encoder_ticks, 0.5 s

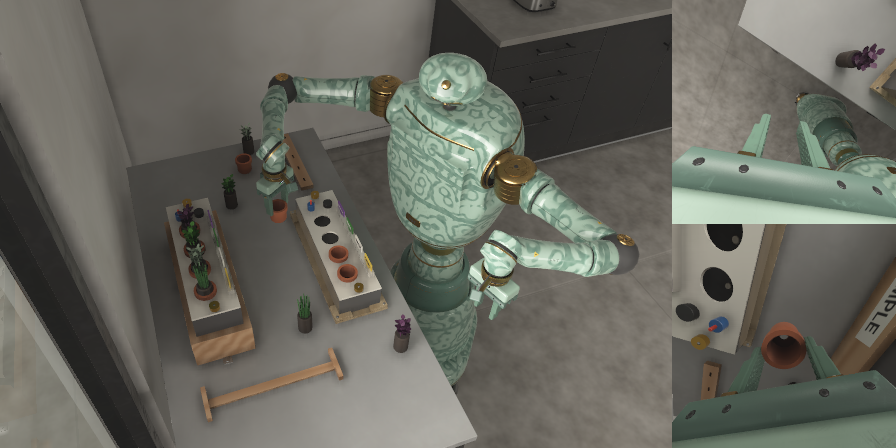R joints 94 54 -89 107 -127 109 -84, 462 -265 161, 0 -1 -100, 98 22 0, 57. L joints 82 90 -61 126 145 -128 -100, 330 408 242, -1 0 -100, -5 -100 0, 38. Torso joints 350. Base. Camera 1163 839 1438, -44 -53 -72, -77 64 0
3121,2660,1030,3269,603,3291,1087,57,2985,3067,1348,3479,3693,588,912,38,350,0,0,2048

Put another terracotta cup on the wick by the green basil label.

3094,2559,1089,3387,570,3360,1492,47,2985,3067,1348,3479,3692,589,911,38,351,0,0,2048
